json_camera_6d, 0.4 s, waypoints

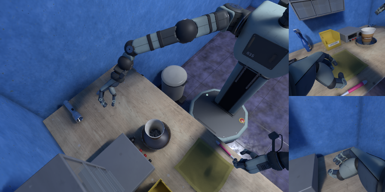R -161 38 781, 11 99 12, -99 10 8, 24, tips 12 21 104, 17 58 105, 4 58 105, -11 58 102. L 380 248 706, -28 -2 96, 76 -61 21, 16, tips 14 -19 90, 14 -57 92, 5 -37 62, -8 -33 55. Camera 896, -9 -46 -88
{"right": {"position": [-0.161, 0.038, 0.781], "rotation": [-0.068, 0.130, -0.989, -0.992, 0.096, 0.081], "gripper": 0.024, "thumb": [0.012, 0.021, 0.104], "index": [0.017, 0.058, 0.105], "middle": [0.004, 0.058, 0.105], "ring": [-0.011, 0.058, 0.102]}, "left": {"position": [0.380, 0.248, 0.706], "rotation": [-0.580, -0.793, -0.187, 0.765, -0.609, 0.210], "gripper": 0.016, "thumb": [0.014, -0.019, 0.090], "index": [0.014, -0.057, 0.092], "middle": [0.005, -0.037, 0.062], "ring": [-0.008, -0.033, 0.055]}}

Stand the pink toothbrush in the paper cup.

{"right": {"position": [-0.173, 0.032, 0.784], "rotation": [-0.082, 0.131, -0.988, -0.994, 0.062, 0.090], "gripper": 0.024, "thumb": [0.012, 0.021, 0.105], "index": [0.017, 0.057, 0.105], "middle": [0.004, 0.057, 0.105], "ring": [-0.011, 0.058, 0.102]}, "left": {"position": [0.414, 0.288, 0.768], "rotation": [-0.588, -0.808, 0.034, 0.793, -0.568, 0.223], "gripper": 0.012, "thumb": [0.014, -0.022, 0.090], "index": [0.014, -0.055, 0.091], "middle": [0.005, -0.036, 0.062], "ring": [-0.008, -0.033, 0.055]}}
